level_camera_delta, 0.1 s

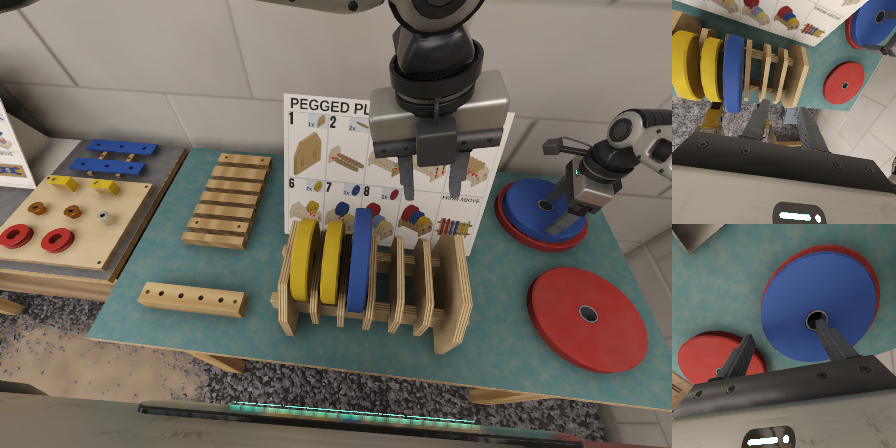R 460 500 367, -2 100 0, 39 1 92, 85. L 113 264 230, 24 97 -3, 96 -24 -11, 40. Base. Head 4 56. Camera 588, 0 83 56, 100 0 0

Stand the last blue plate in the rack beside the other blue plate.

R502504499500499498500 L500500500 B500500500 E500499
